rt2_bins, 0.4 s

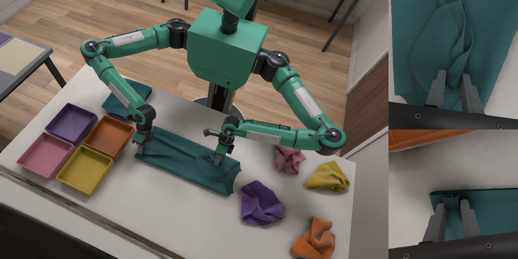R 605 -178 27, 39 -1 -92, -92 -1 -39, 22. L 504 175 35, 39 0 -92, -92 -1 -39, 22. Base. Camera 950 211 1049, -47 -18 -86, -41 91 4

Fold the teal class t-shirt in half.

0 111 128 127 128 174 128 205 112 128 129 128 174 127 205 128 128 128
